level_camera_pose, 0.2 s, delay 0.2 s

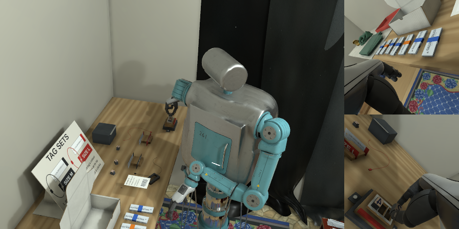R 42 1166 1944, 0 100 0, -98 0 19, 3, tips 15 35 124, 16 63 125, 6 44 67. L 78 1215 1156, 0 100 0, 67 0 74, 96, tips 15 12 123, 21 -106 124, 4 -106 125. Base. Camera 1254, 2 52 86, 100 -4 0
R510792736500600500402500519003t500500500i500500500m500500500 L519804539500600500567500574096t500500500i500500500m500500500 B500500500

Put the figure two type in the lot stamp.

R511793736500600500402500520000t501505498i500495498
